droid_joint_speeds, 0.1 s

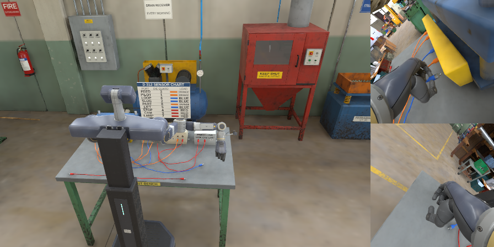R joints 21 72 85 58 -109 -90 102, 284 -615 76, 0 -3 -100, -100 -2 0, 9, tips 17 30 106, 18 64 108, 7 44 74, -10 40 66, -22 39 59. L joints -58 80 110 78 -126 -61 91, 487 198 44, 2 4 -100, 9 -100 -4, 0, tips 17 -37 105, 19 -59 107, 6 -44 63, -10 -42 56, -22 -42 51. Torso joints 639. Base. Camera -1164 -545 1232, 85 12 -51, 12 -99 -3

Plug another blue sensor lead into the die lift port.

[0.00, 0.00, 0.00, -0.01, 0.00, 0.00, 0.00, 0.91, 0.000, 0.000, 0.000, 0.000, 0.000, 0.000, 0.000, 0.000, 0.000, 0.000, 0.000, 0.000, 0.000, 0.000, 0.000, 0.12, -0.03, -0.08, -0.22, -0.02, -0.10, 0.05, 0.99, 0.000, 0.000, 0.000, 0.000, 0.000, 0.000, 0.000, 0.000, 0.000, 0.000, 0.000, 0.000, 0.000, 0.000, 0.000, 0.000, 0.000, 0.000, 0.00]
